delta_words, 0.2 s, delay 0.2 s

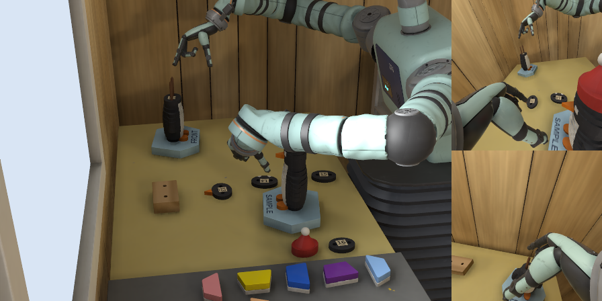R -100 552 1599, -9 84 -53, -99 0 17, 55, tips 12 -7 104, 13 86 105, 6 36 62. L 42 653 1233, 36 87 35, 69 0 -72, 44, tips 13 0 104, 13 -77 105, 5 -36 62. Base. Camera 805, -1 45 89, 100 2 0

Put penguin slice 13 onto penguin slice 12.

R right 20 up 7 near 77 tipaway 6 ccw 29 close 1t500500500i499499500m500501499 L right 0 tipaway 0t500499500i500500500m500500500 B500500500
